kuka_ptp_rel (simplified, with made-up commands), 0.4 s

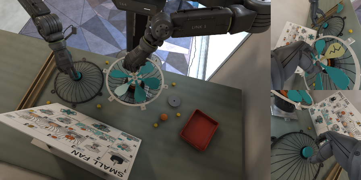R joints 107 65 -115 122 74 -44 29, 480 -192 101, 0 0 -100, 81 58 0, 55, tips 12 5 104, 20 73 106, 5 73 105, -8 34 56, -18 33 50. L joints 114 47 -107 127 82 -53 27, 441 75 172, 8 13 -99, -57 82 6, 13, tips 14 -21 90, 14 -56 91, 5 -37 62, -8 -34 55, -18 -33 50. Torso joints 645. Base. Camera 793 144 732, -42 -7 -90, -25 97 4

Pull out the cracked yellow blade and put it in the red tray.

R: PTP_REL {A1 -0.02, A2 0.02, A3 -0.01, A4 -0.03, A5 0.03, A6 0.03, A7 -0.06}
L: PTP_REL {A1 -0.16, A2 -0.26, A3 0.05, A4 0.17, A5 -0.64, A6 -0.08, A7 0.56}
L: GRIP(11.9)
L: SET_thumb({thumb_x -0.1, thumb_y -1.4, thumb_z -1.2})
L: SET_index({index_x 0.2, index_y 0.4, index_z -1.2})
